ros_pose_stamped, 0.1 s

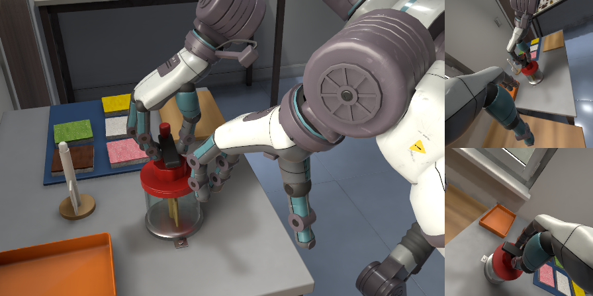R 660 -285 172, 0 -1 -100, 93 -37 0, 24, tips 22 34 154, 30 78 155, 5 79 155. L 686 -26 231, 1 0 -100, -23 97 0, 119, tips 22 14 152, 30 -130 154, 6 -130 154. Base. Camera 966 285 599, -49 -67 -56, -80 60 0
right_pose: {position: {x: 0.6605, y: -0.2850, z: 0.1722}, orientation: {x: 0.827, y: 0.562, z: -0.003, w: 0.003}}
right_gripper: {position: 0.0238}
right_thumb: {thumb_x: 0.0217, thumb_y: 0.0345, thumb_z: 0.1537}
right_index: {index_x: 0.0296, index_y: 0.0785, index_z: 0.1549}
right_middle: {middle_x: 0.0055, middle_y: 0.0788, middle_z: 0.1548}
left_pose: {position: {x: 0.6859, y: -0.0255, z: 0.2310}, orientation: {x: -0.115, y: 0.993, z: -0.001, w: 0.003}}
left_gripper: {position: 0.1190}
left_thumb: {thumb_x: 0.0215, thumb_y: 0.0136, thumb_z: 0.1519}
left_index: {index_x: 0.0299, index_y: -0.1297, index_z: 0.1536}
left_middle: {middle_x: 0.0058, middle_y: -0.1302, middle_z: 0.1545}
base: {forward: 0.0000, left: 0.0000, turn_left: 0.000}

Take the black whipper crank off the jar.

right_pose: {position: {x: 0.6605, y: -0.2850, z: 0.1725}, orientation: {x: 0.827, y: 0.562, z: -0.003, w: 0.003}}
right_gripper: {position: 0.0071}
right_thumb: {thumb_x: 0.0222, thumb_y: 0.0456, thumb_z: 0.1506}
right_index: {index_x: 0.0297, index_y: 0.0728, index_z: 0.1528}
right_middle: {middle_x: 0.0061, middle_y: 0.0757, middle_z: 0.1532}
left_pose: {position: {x: 0.6860, y: -0.0255, z: 0.2309}, orientation: {x: -0.115, y: 0.993, z: -0.001, w: 0.003}}
base: {forward: 0.0000, left: 0.0001, turn_left: 0.000}
